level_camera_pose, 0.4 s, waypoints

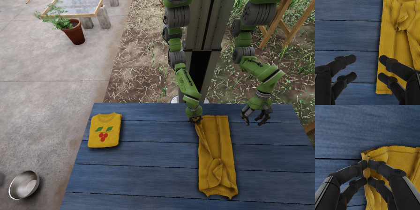R 185 897 475, 20 98 2, 98 -20 8, 0, tips 19 -5 146, 18 6 148, -18 6 148, -18 -9 148. L 444 750 376, -2 93 -37, -100 0 5, 40, tips 19 28 146, 18 -28 147, -18 -28 146, -18 28 146. Base. Camera 1750, -5 83 55, 100 6 0
R546724369520598502598480508000t500500500i500500500m500500500r500500500 L611687344498593463400500505040t500500500i500500500m500500500r500500500 B500500500

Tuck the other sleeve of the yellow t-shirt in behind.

R550721370505600500600495501000t500527483i500459470m500460470r500540472 Li500499500
